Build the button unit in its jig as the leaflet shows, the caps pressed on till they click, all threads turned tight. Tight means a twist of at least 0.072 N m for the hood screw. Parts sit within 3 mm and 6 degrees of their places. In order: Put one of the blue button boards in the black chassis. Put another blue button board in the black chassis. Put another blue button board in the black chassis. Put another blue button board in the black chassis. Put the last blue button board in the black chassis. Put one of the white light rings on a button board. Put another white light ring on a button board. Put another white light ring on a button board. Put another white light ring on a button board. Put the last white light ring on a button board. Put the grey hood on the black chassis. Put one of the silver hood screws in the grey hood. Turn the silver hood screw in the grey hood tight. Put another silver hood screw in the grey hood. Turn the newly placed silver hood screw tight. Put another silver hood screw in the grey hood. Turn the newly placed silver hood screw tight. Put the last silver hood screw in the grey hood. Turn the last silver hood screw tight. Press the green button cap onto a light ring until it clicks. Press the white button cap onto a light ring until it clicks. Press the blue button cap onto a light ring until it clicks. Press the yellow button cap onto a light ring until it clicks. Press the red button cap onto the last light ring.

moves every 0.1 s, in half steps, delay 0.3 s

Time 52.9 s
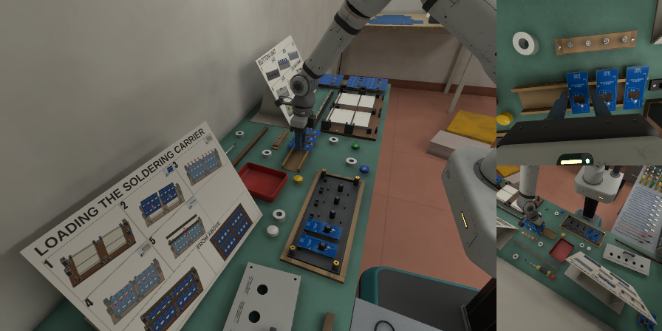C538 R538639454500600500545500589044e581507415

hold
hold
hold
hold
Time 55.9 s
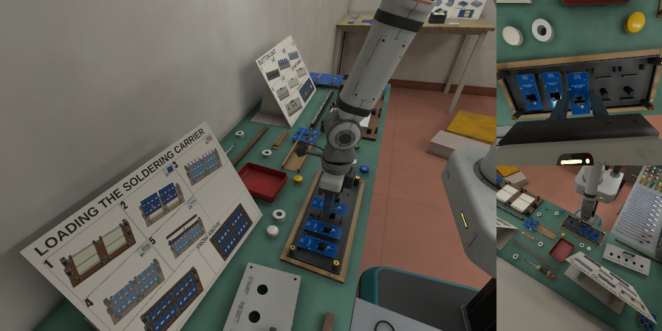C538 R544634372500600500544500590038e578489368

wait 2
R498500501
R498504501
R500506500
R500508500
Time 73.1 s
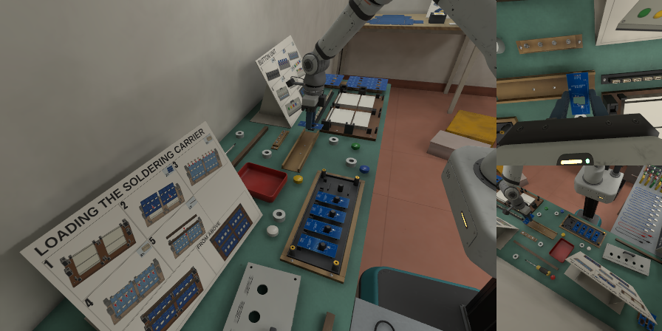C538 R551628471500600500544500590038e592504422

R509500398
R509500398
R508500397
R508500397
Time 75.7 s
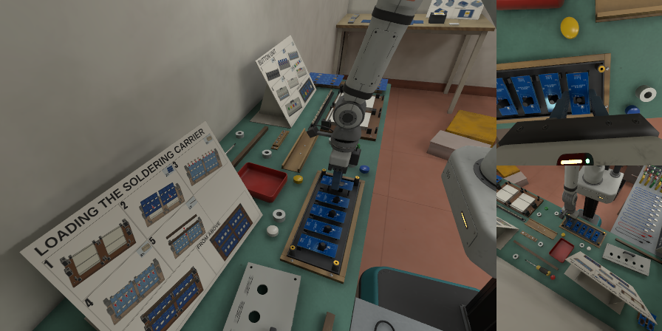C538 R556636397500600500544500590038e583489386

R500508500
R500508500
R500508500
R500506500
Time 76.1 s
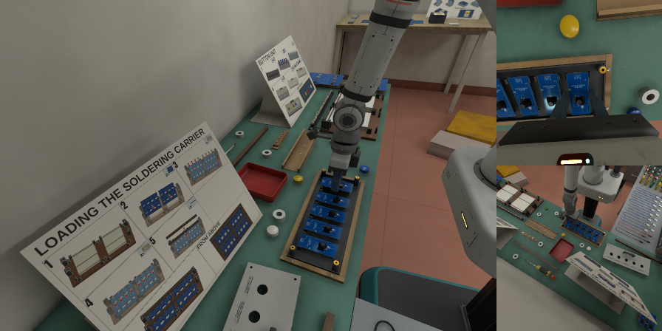C538 R556638397500600500543500590038e581490387

R500504500
R500504500500500500510
R500502500500500500506
hold
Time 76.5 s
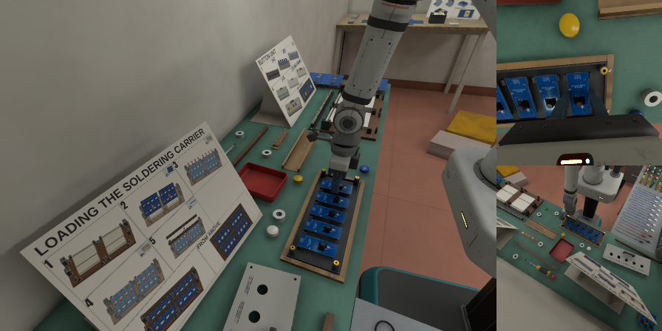C538 R556640397500600500543500590038e580491387

hold
hold
hold
hold
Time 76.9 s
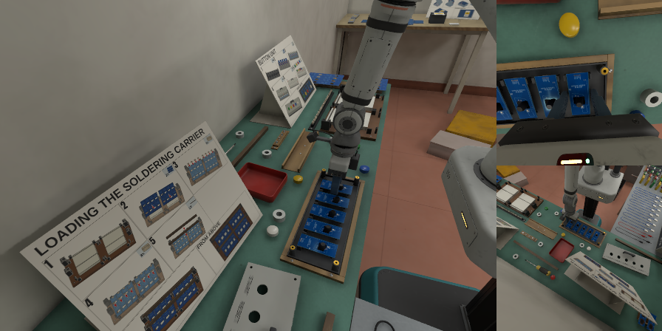C538 R556640397500600500543500590044e580492387

hold
R500482500
R502462503500500500503
R508444521
R511438546
R516456575
R521482595
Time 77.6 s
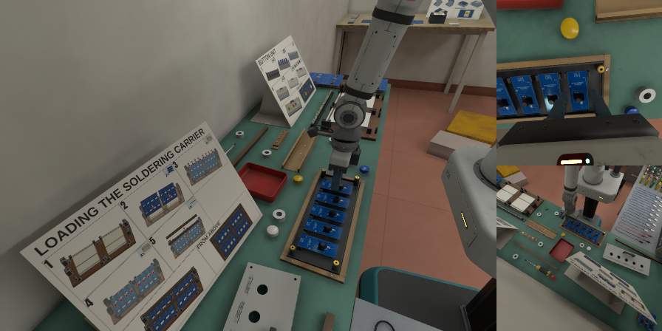C538 R557635398500600500543500590046e583489386

R523498606
R523500606
R523500606
R523500606502502499500
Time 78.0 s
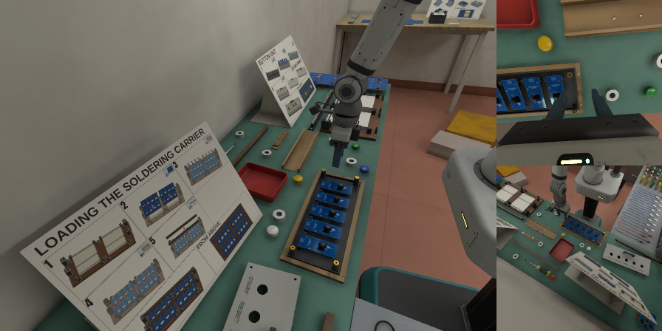C538 R560627416499600500543500590047e593484392

R524500608
R523500606
R522500597
R519502587
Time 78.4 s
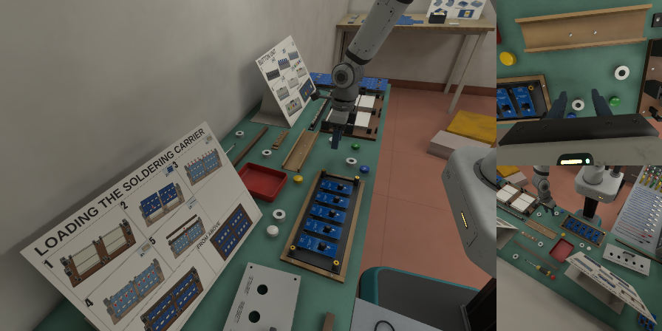C538 R565627439500600500544500590047e597487404

R514512566
R509524545
R503526522
R502522506
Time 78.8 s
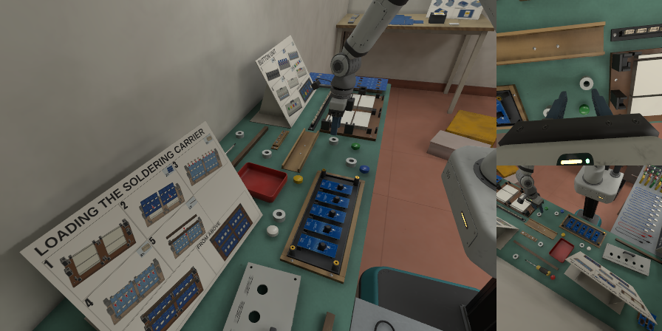C538 R570627459500600500544500590047e601492415

hold
hold
R500500500
hold
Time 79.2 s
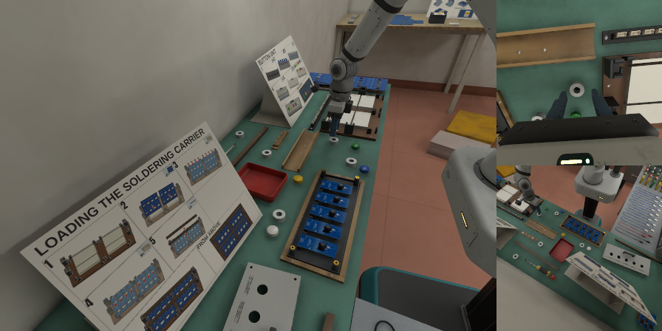C538 R571633463500600500544500590047e601496420

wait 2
R499510496
R500522493
R500530493
R499532496
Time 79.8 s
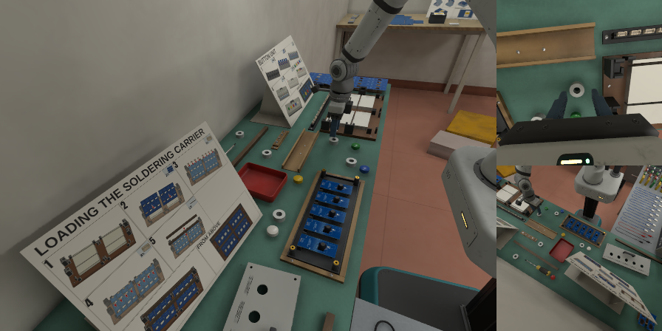C538 R571633463500600500544500590047e600496420

R500526497
R499516498
R500508500
R500502500
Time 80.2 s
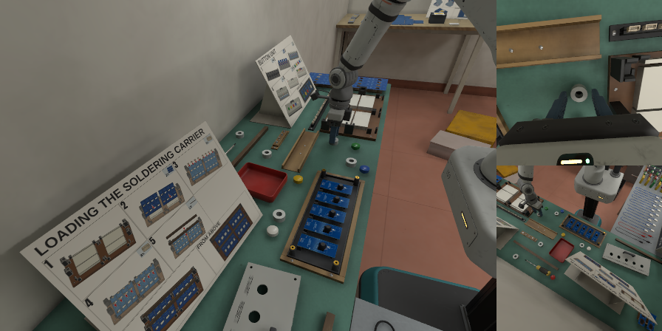C538 R571639462500600500544500590047e598500423

hold
R500498500500500500479
hold
hold
hold
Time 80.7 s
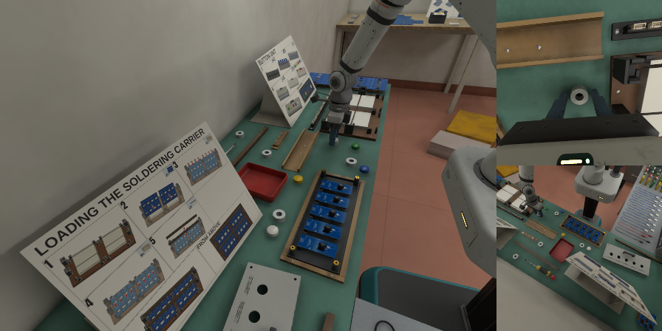C538 R571641462500600500544500590047e597501424

hold
hold
hold
hold
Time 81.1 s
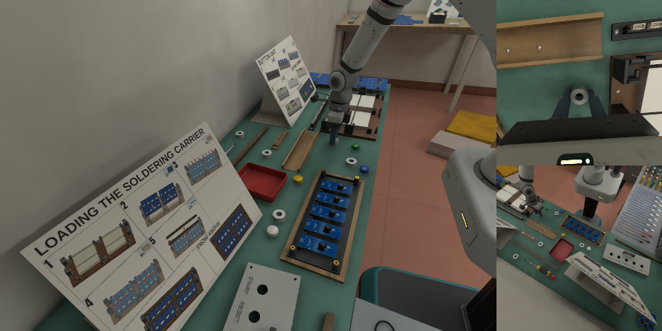C538 R571641462500600500544500590033e597501424

R500482500
R499460496
R497440475
R494432453
R487450426
R483476402
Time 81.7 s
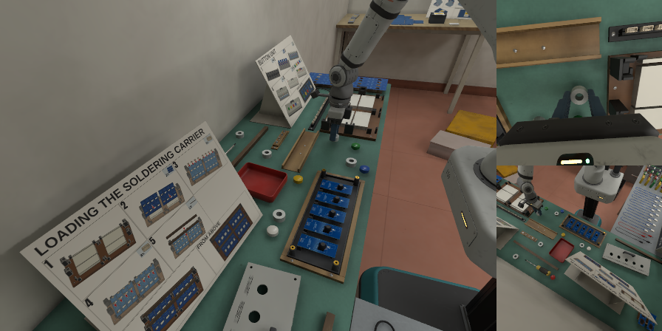C538 R571635461500600500544500590033e599498421

R480492392
R480498392
R480500392
R482500391
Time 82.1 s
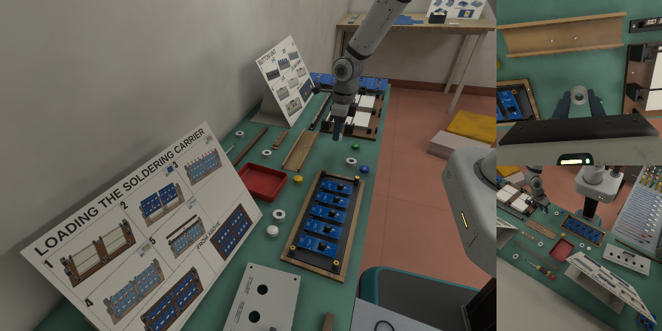C538 R567626443500600501544499590033e600488409

R482500391
R480500392
R481500401
R483504414
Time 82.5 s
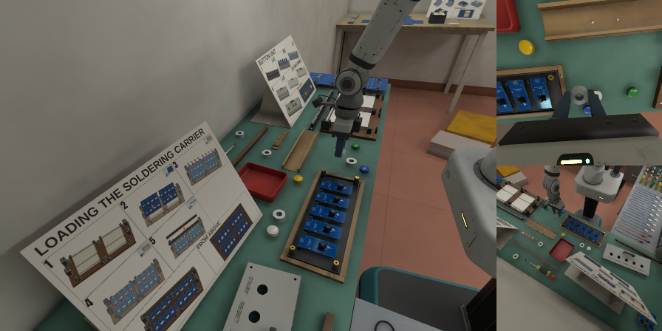C538 R563626419500600501544499590033e596484396

R490516436
R492528461
R496530483
R499524496
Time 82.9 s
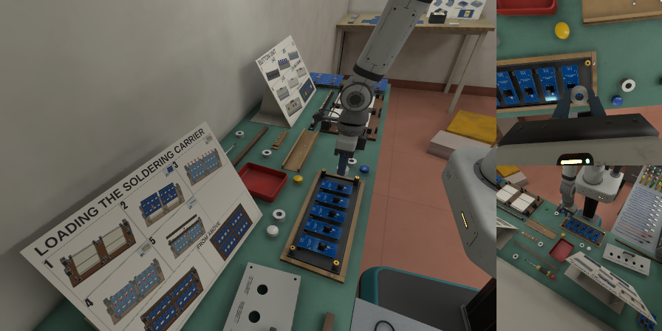C538 R560627399500600501544499590033e592482385

R500512500
hold
hold
hold
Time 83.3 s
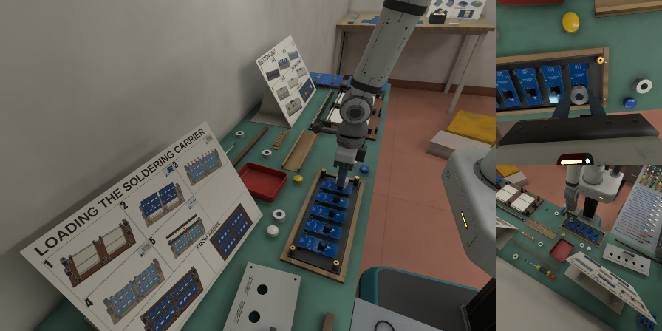C538 R559632396500600500544500590033e587485384

hold
R500502500
R500504500
R500506500
R500508500
R500510500
R500510500
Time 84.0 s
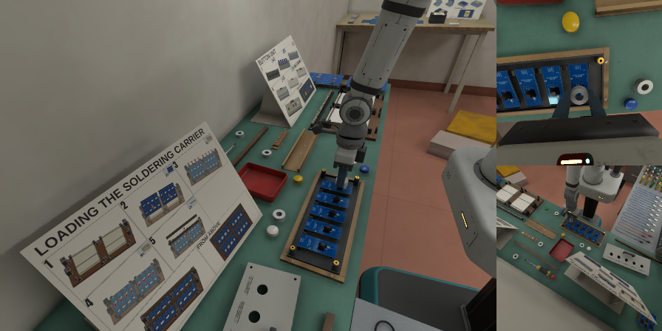C538 R559633396500600500544500590033e586486384

R500510500
R500510500
R500508500
R500504500
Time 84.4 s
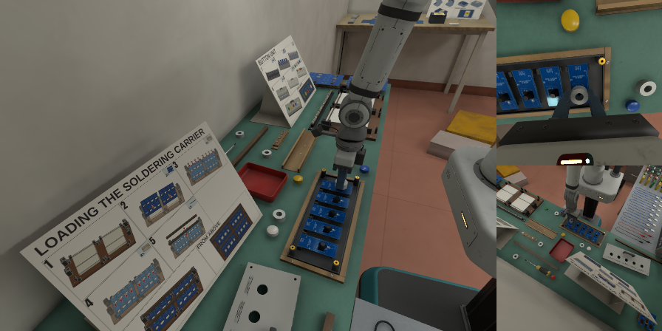C538 R559635396500600500544500590033e584487385

R500502500500500500510
hold
hold
hold
